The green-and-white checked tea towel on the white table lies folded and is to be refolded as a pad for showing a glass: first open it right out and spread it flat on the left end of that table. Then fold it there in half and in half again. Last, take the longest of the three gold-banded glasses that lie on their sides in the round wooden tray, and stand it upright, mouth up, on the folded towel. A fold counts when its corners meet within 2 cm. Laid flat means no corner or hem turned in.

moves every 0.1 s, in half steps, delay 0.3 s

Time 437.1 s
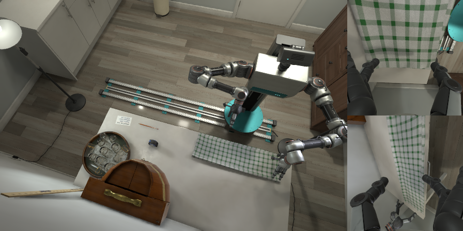C567 R592826375478571433525571566072t500455645i523603629m500544646r477603629e529778448 L674856307500600500532500595110t500565645i523397629m500438647r477399631e753797341

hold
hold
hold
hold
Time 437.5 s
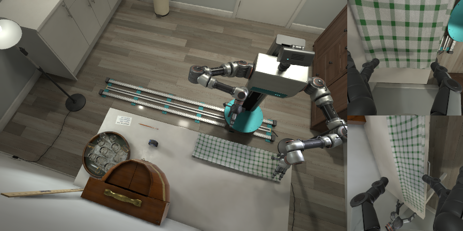C567 R592826375478571433525571566072t500455645i523603629m500544646r477603629e529778448 L674856307500600500532500595110t500565645i523397629m500438647r477399631e753797341

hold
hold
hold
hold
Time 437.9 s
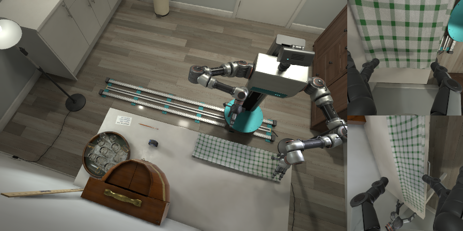C567 R592826375478571433525571566072t500455645i523603629m500544646r477603629e529778448 L674856307500600500532500595110t500565645i523397629m500438647r477399631e753797341

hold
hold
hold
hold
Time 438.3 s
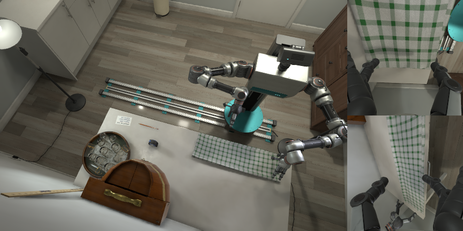C567 R592826375478571433525571566072t500455645i523603629m500544646r477603629e529778448 L674856307500600500532500595110t500565645i523397629m500438647r477399631e753797341

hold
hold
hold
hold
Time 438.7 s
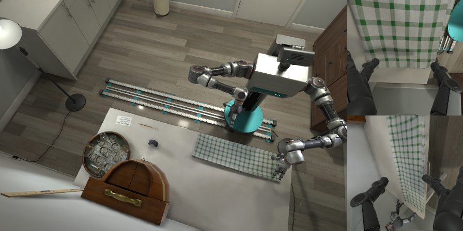C567 R592826375478571433525571566072t500455645i523603629m500544646r477603629e529778448 L674856307500600500532500595110t500565645i523397629m500438647r477399631e753797341

L500510500
L502522499
L503536501
L503544501500498500500
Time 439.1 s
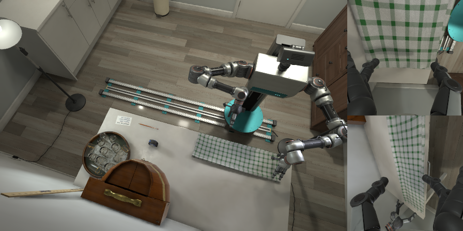C567 R592826375478571433525571566072t500455645i523603629m500544646r477603629e529778448 L674856307500600500532500595110t500565645i523397629m500438647r477399631e753797341

L503542501
L503534501
L500526500
L500518500
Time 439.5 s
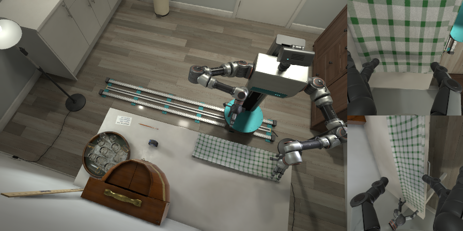C567 R592826375478571433525571566072t500455645i523603629m500544646r477603629e529778448 L675864307500600500531499595110t500565645i523397629m500438647r477399631e753802341

L500510500
hold
hold
hold
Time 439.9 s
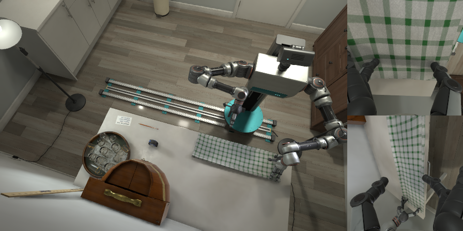C567 R592826375478571433525571566072t500455645i523603629m500544646r477603629e529778448 L675869307500600500531500595110t500565645i523397629m500437647r477399631e753804341

Lt500499499
L502504499502500499500
L510504497
L517504494
L530504489
L543504483m500501500
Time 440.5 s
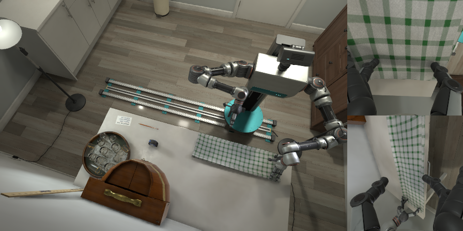C567 R592826375478571433525571566072t500455645i523603629m500544646r477603629e529778448 L675869307500600501531499595110t500564645i523397629m500437647r477399631e754804341

L551504480t500501501e537496508
L556502480e537494508
L558502479e541496510
L555504478e533498508
